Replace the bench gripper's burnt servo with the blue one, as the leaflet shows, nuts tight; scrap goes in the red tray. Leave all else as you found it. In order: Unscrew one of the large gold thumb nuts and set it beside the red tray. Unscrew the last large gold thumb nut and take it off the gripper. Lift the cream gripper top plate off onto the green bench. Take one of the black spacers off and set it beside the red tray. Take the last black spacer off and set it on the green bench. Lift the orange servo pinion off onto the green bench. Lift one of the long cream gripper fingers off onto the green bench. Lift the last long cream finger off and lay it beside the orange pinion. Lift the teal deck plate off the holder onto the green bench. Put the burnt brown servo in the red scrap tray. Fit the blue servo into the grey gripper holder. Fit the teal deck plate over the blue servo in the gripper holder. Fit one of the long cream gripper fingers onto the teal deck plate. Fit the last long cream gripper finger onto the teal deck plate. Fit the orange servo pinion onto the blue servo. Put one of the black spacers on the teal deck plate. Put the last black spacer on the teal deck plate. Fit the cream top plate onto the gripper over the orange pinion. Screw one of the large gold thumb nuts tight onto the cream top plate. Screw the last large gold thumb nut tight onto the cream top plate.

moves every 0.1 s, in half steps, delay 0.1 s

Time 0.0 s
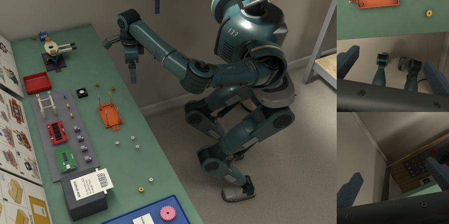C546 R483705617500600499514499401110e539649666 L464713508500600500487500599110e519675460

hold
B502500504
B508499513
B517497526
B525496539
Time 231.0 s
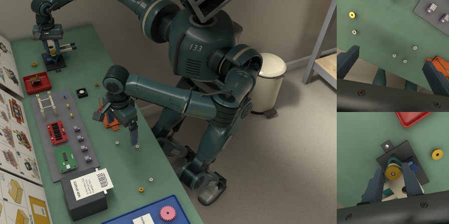C546 R375732561500600499402500478031e423676618 L462713434500600500433500574110e535674425

R500502500500388500500
R500502500501388499500e497510500
R500500500501388499500
R499500499500388500500
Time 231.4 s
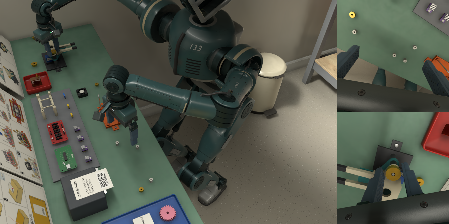C546 R375732561500600499452499412031e423677619 L462713434500600500433500574110e535675425

R499500499500388500500
R500500500500390500500
R500500500499396499481
R500500500499434499500
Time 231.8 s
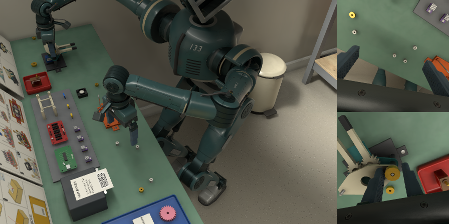C546 R375732561500600499533499406031e423678619 L462713434500600500433500574110e535675425

R500500500500478500500
hold
R501500499500508500500
R501500499500544500500e497502497
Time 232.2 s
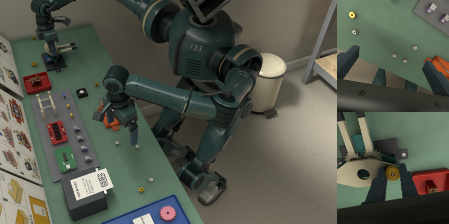C546 R375732561500600498550498413022e423678619 L462713434500600500433500574110e535675425

R500500500500582500500
R500500500500600500500
R500500500500604500500e499498499
R500500500500604500500
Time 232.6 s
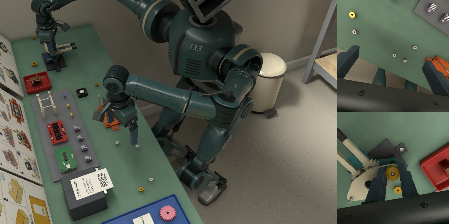C546 R375732561500600498492498400022e423678619 L462713434500600500433500574110e535675425

R500500500500600500500
R500500500500576500500
R500500500500548500500
R500500500500538500500
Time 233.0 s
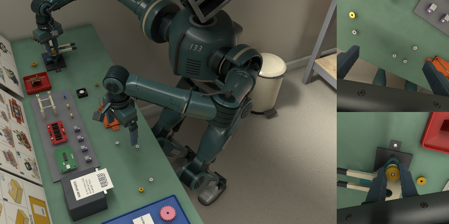C546 R375732561500600498434499425022e423677619 L462713434500600500433500574110e535674425

R500500500500534500500
R500500500500534500500e499502499
R500500500500540500500
R500500500500564500500
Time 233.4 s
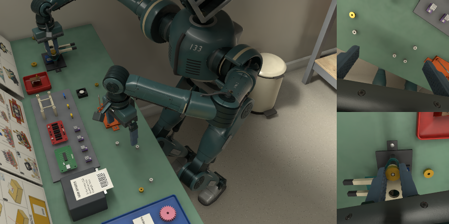C546 R375732561500600498419499442022e423676618 L462713434500600500433500574110e535675425

R500500500500584500500
R501500501500572500500
R501500501500550500500e499500499
R501500501500538500500
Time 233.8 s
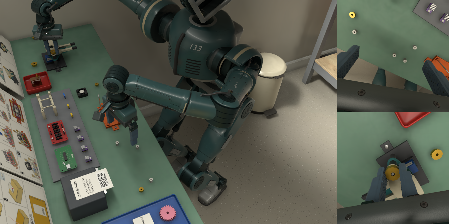C546 R375732561500600499400500493022e424675618 L462713434500600500433500574110e535675425

R501500501500534500500
R501500501500534500500
R501500501500536500500
R501500501500544500500
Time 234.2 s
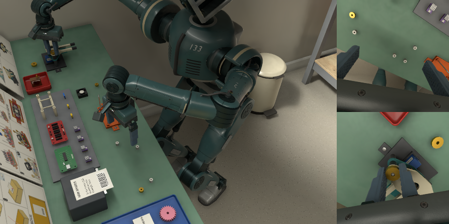C546 R375732561500600499402500520022e424675618 L462713434500600500433500574110e535675425

R501500501500550500500e499500499
R501500501500540500500
R501500501499526499500
R501500501499520499500
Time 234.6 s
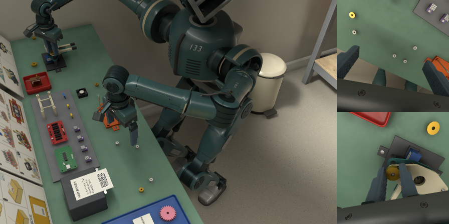C546 R375732561500600499412500547022e424675618 L462713434500600500433500574110e535675425

R501500501500520500500
R501500501500520500500
R501500501499520499500
R501500501499520499500
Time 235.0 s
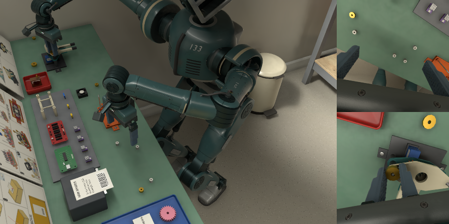C546 R375732561500600499421501561022e424674618 L462713434500600500433500574110e535675425

R501500501499520499500
R501500501499518499500
R501500501500518500500
R501500501500520500500
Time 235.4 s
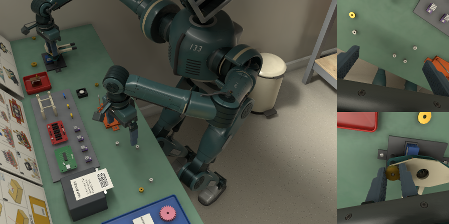C546 R375732561500600499430501571022e424674618 L462713434500600500433500574110e535675425

R501500501499520499500
R501500501499520499500e499506501
R501500501500520500500
R501500501500518500500
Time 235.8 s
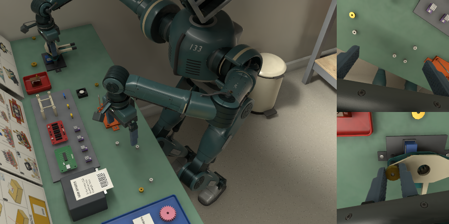C546 R375732561500600499441501581022e424674618 L462713434500600500433500574110e535675425

R501500501500518500500
R501500501500520500500
R501500501500522500500
R501500501500534500500
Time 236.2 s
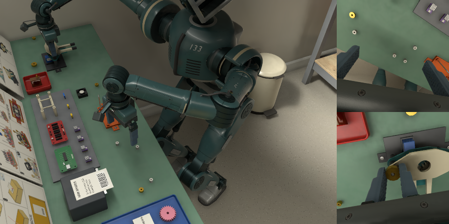C546 R375732561500600499454501589022e424674618 L462713434500600500433500574110e535675425

R501500501500548500500
R501500501500556500500
R501500501500554500500
R501500501500540500500e500504503
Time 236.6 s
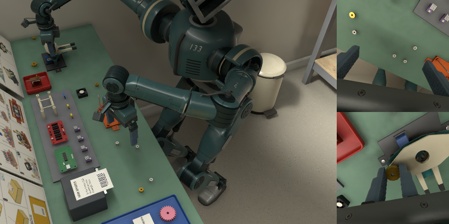C546 R375732561500600499483501599022e424672617 L462713434500600500433500574110e535675425

R501500501500528500500
R501500501500520500500
R501500501500518500500
R501500501500518500500
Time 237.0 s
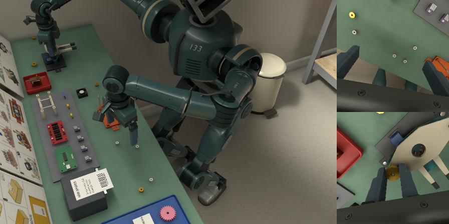C546 R375732561500600499508501600022e424672617 L462713434500600500433500574110e535674425

R501500501500522500500
R501500501500534500500
R501500501500548500500
R501500501500556500500
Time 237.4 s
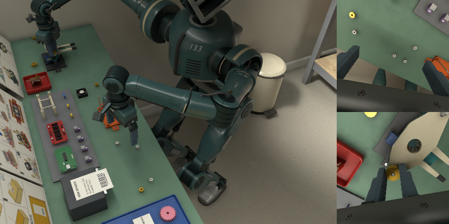C546 R375732561500600499530501595022e424672617 L462713434500600500433500574110e535675425

R501500501500554500500
R501500501500542500500
R501498501500528500500
R501498501500520500500
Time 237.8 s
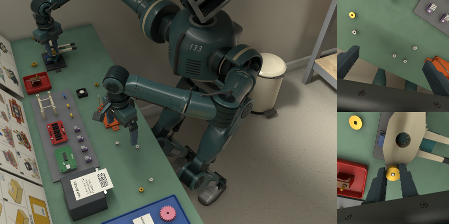C546 R375732561500600499559501581022e425670617 L462713434500600500433500574110e535675425

R501498501500518500500
R501498501500518500500e500504503
R501498501500522500500
R501498501500536500500
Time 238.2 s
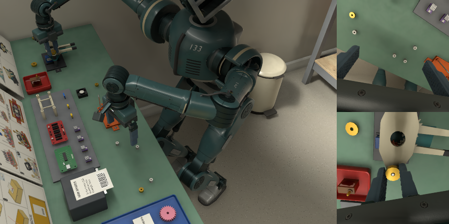C546 R375732561500600499570501571022e425670617 L462713434500600500433500574110e535675425

R501498501500548500500
R501498501500556500500
R501498501500554500500
R501498501500542500500
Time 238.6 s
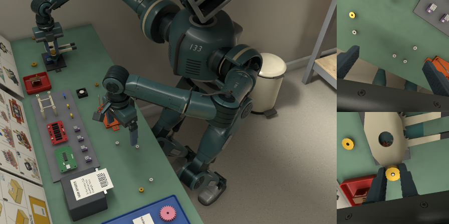C546 R375732561500600499589500545022e425669616 L462713434500600500433500574110e535674425

R501498501500528500500
R500498500500520500500
R500498500500520500500
R500498500500520500500e500500500
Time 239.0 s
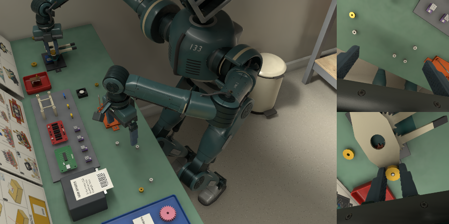C546 R375732561500600498598500521022e425668616 L462713434500600500433500574110e535675425

R501498501500520500500
R501498501500518500500
R500498500500518500500
R500498500500520500500
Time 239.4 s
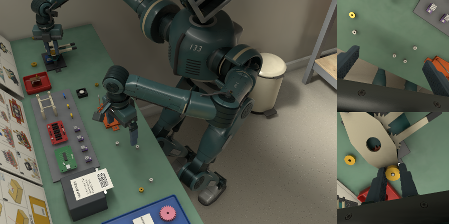C546 R375732561500600498600500507022e426667616 L462713434500600500433500574110e535675425

R500498500500520500500
R500498500500520500500
R500498500500518500500
R500498500500512500500
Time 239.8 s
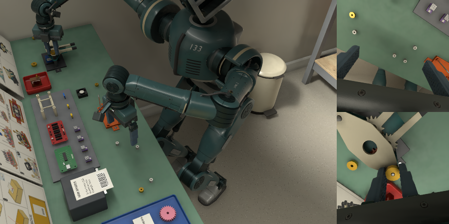C546 R375732561500600498600500492022e426667616 L462713434500600500433500574110e535675425

hold
hold
R500498500500500500510
R500498500500500500509
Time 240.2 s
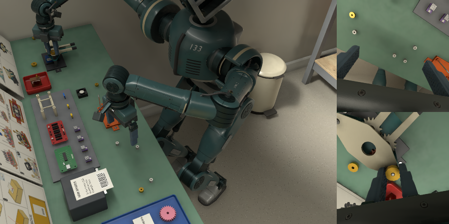C546 R375732561500600498599500489023e426666615 L462713434500600500433500574110e535675425

hold
hold
R501500501500496500500
R501500501501474499500
R500502500501448499500e496510501
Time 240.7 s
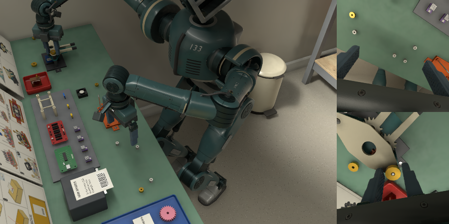C546 R375732561500600498600500490031e426666616 L462713434500600500433500574110e535675425

R499502499500424500500
R500502500500406500500
R501500499501398499500
R500500500500396497500e494516503
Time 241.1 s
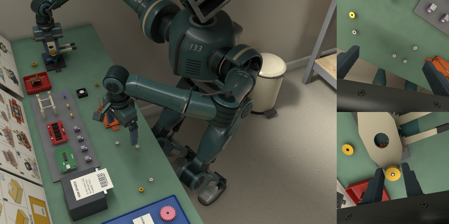C546 R375732561500600499591500542031e425668616 L462713434500600500433500574110e535675425

R500500500500398497500
R501502501501398499500
R500500500500396500500
R500500500499396499500
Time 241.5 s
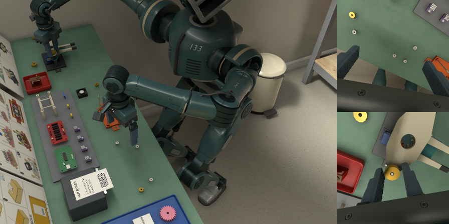C546 R375732561501600500535499594031e424671616 L462713434500600500433500574110e535675425

R500502500500396497500e497512503
R499502499501396499500
R499502499500398500500
R500502500499396499500
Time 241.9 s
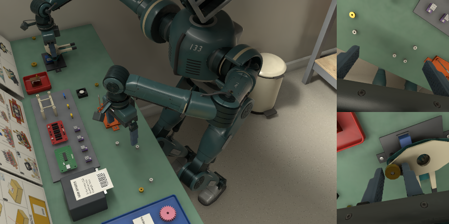C546 R375732561501600501458500591031e424673617 L462713434500600500433500574110e535675425

R500502500500398497500
R500502497501402499500e497512503
R500502497499424499500
R500502500499446499481
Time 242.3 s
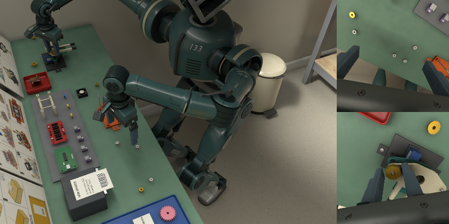C546 R375732562500600502410499544031e423674617 L462713434500600500433500574110e535674425

R500502500500472500500
hold
hold
R501502499500500497500
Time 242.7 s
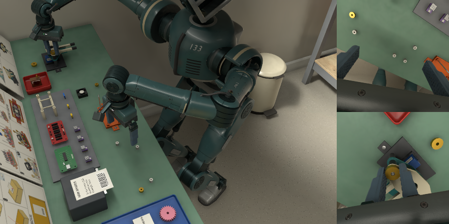C546 R375732561499600501401499511023e423675618 L462713434500600500433500574110e535674425

hold
hold
R501502499500524500500
R501502499499548501500
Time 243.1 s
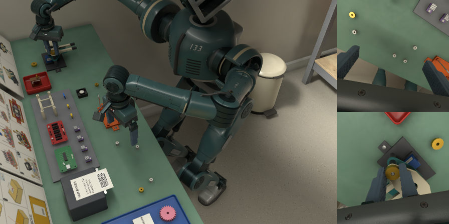C546 R375732561500600501401500511022e423675617 L462713434500600500433500574110e535674425

R501502499499558501500
R501502499499560501500
R501502499500546500500
R501502499500530500500
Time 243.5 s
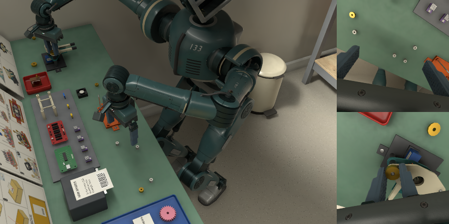C546 R375732561500600501412499547022e423674617 L462713434500600500433500574110e535674425

R501502499500524500500
R501502499500524500500
R501502499500524500500
R501502499501522501500
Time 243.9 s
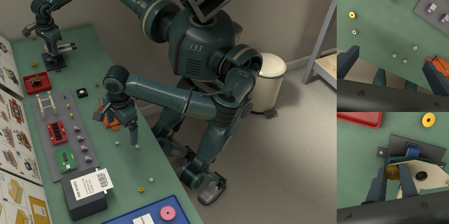C546 R375732561500600501422500562022e424674617 L462713434500600500433500574110e535674425

R501502499501522501500e500506503
R501502499500522500500
R501502499500522500500
R501502499500524500500
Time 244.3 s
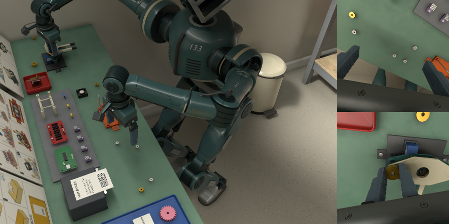C546 R375732561500600501432499573022e423674617 L462713434500600500433500574110e535675425

R501502499500524500500
R501502499501526501500
R501502499500538503500
R501502499500554503500
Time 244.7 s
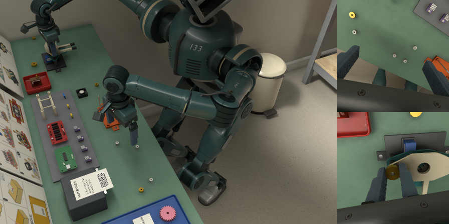C546 R375732561500600501445499583022e423674617 L462713434500600500433500574110e535674425

R500502500501562501500
R500502500500560500500
R500502500500546500500
R500502500500532500500
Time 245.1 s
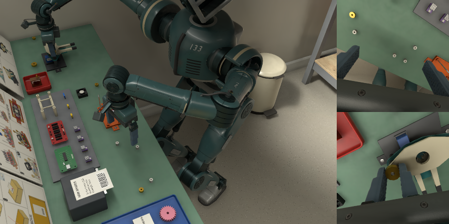C546 R375732561500600501482499598022e424672617 L462713434500600500433500574110e535674425

R500500500500490500500
hold
hold
hold
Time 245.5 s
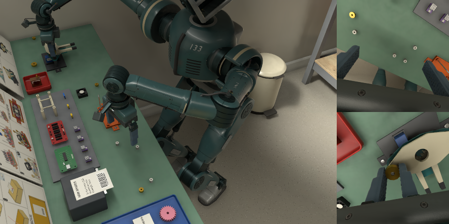C546 R375732561500600501485499599022e424672617 L462713434500600500433500574110e535675425

hold
R500500500500512500500
R500500500500524500500
R500500500500520500500
hold
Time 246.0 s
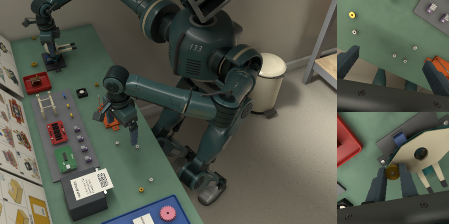C546 R375732561500600501493499600022e424672617 L462713434500600500433500574110e535674425

hold
R500500500500502500510
R500500500500500500509
hold
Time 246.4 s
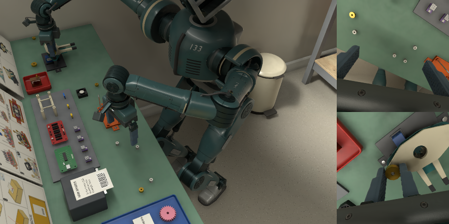C546 R375732561500600501496499600028e424671617 L462713434500600500433500574110e535674425

hold
R500500500500496500500
R500500500500476500500
R500500500500450500500
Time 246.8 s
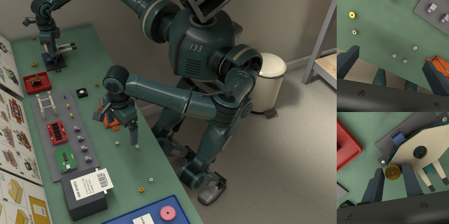C546 R375732561500600501495499600031e424671617 L462713434500600500433500574110e535674425

R500500500499424499500
R500502500499406499500e496516504
R500502500500398497500
R499502499499398496500
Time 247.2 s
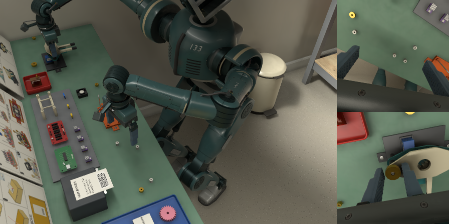C546 R375732561500600500445500583031e424673618 L462713434500600500433500574110e535674425

R499502499499398496500
R500502500500404497500
R500502500500422497500
R500502497499444499481e497508500
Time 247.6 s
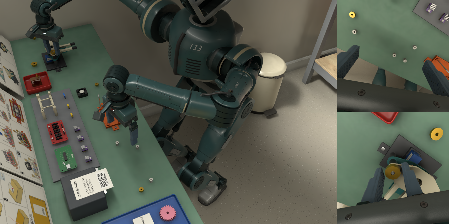C546 R375732562501600500403501523031e423674617 L462713434500600500433500574110e535674425

R500502497499470499500
hold
hold
hold
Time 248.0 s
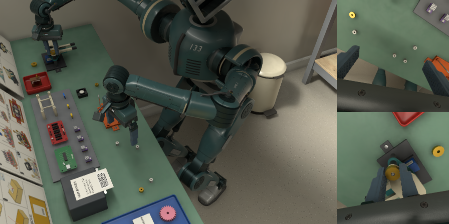C546 R375732561501600500400501496023e423675617 L462713434500600500433500574110e535675425

hold
hold
R500502500500526500500
R500502500500548500500
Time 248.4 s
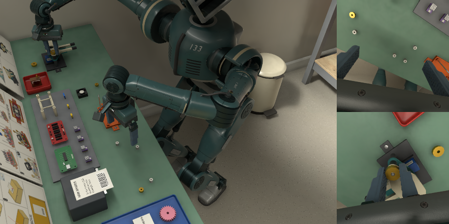C546 R375732561501600500400501496022e423675617 L462713434500600500433500574110e535675425

R500500500500498500500
hold
hold
hold
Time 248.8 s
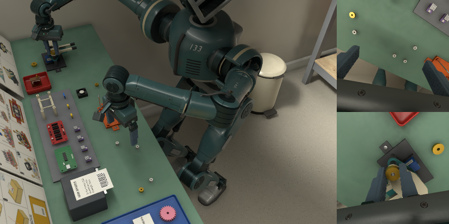C546 R375732561501600500400501502022e423675617 L462713434500600500433500574110e535675425

hold
R500500500500514500500
R500500500500524500500
R500500500500518500500
hold
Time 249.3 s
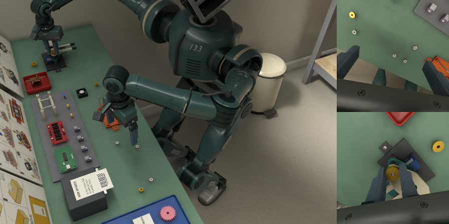C546 R375732561500600500400500510022e423674617 L462713434500600500433500574110e535675425

hold
R500500500500512500500
R500500500500522500500
R500500500500526500500
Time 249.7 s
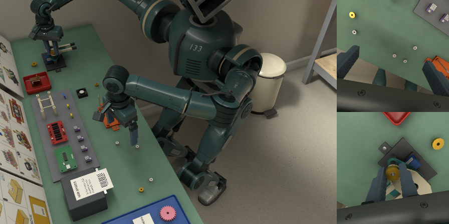C546 R375732561500600500401500515022e423674617 L462713434500600500433500574110e535675425

R500500500501524499500
R501500501501516499500
hold
hold
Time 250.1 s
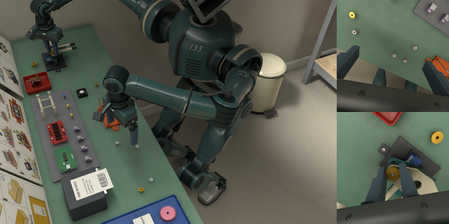C546 R375732561501600500404501527023e423674617 L462713434500600500433500574110e535675425

R501500501500504500510
R501500501500504500508
hold
hold
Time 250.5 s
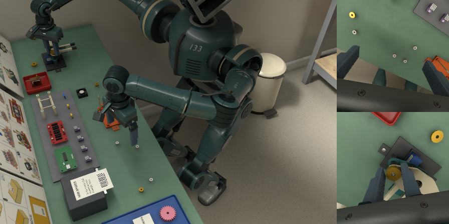C546 R375732561501600499404501529031e424674617 L462713434500600500433500574110e535675425

R500496500
R497476500
R493458501500498500500
R476466501500484500500
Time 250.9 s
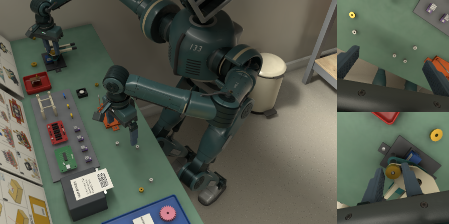C546 R375730561501600500405501530031e424673617 L462713434500600500433500574110e535675425

R459488503500470500500
R448510506500466500500
R445520506500464500500
R446524504500462500500
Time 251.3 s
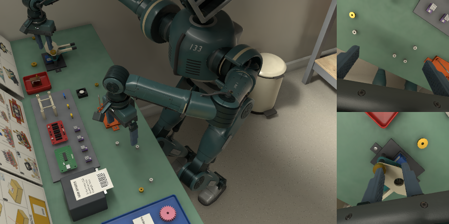C546 R367726562501600499401501512031e422671612 L462713434500600500433500574110e535675425

R446526504499462501500
R446530504499464501500
R449538504499466501500
R462554503499474501500
